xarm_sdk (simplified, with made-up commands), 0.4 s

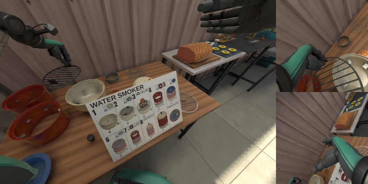R 488 -99 482, 39 91 -16, 89 -41 -18, 96, tips 15 -12 123, 21 106 124, 4 106 125, -13 107 122, -28 104 102. L 537 460 282, 5 2 -100, -97 -24 -5, 0, tips 15 -41 124, 24 -52 125, 5 -53 125, -10 -42 56, -22 -42 51. Base. Head 10 36. Camera 164 15 508, 68 14 -72, 16 -99 -3
right.set_servo_cartesian([488.5, -99.2, 481.6, -132.3, -76.2, 18.5])
right.set_gripper_position(850)
right.move_thumb(15.0, -12.0, 123.1)
right.move_index(21.1, 105.6, 124.2)
right.move_middle(4.0, 106.3, 125.3)
right.move_ring(-12.5, 106.7, 121.6)
right.move_little(-28.1, 104.4, 102.2)
left.set_servo_cartesian([536.6, 459.6, 281.6, -177.1, 0.6, -75.9])
left.set_gripper_position(0)
left.move_thumb(14.8, -40.9, 123.7)
left.move_index(24.2, -51.7, 125.4)
left.move_middle(5.4, -52.7, 124.9)
left.move_ring(-10.1, -42.4, 56.1)
left.move_little(-21.8, -42.0, 51.0)
base.move(0.0, 0.0, 0.0)
head.move(9.6, 35.6)

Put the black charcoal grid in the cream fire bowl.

right.set_servo_cartesian([488.4, -99.5, 481.8, -132.3, -76.2, 18.5])
left.set_servo_cartesian([533.6, 417.0, 261.1, -176.5, 0.4, -68.3])
left.move_thumb(21.0, -79.7, 99.9)
left.move_index(17.5, -30.2, 114.2)
left.move_middle(4.8, -34.7, 113.9)
left.move_ring(-10.6, -41.9, 56.7)
left.move_little(-21.1, -41.2, 51.6)
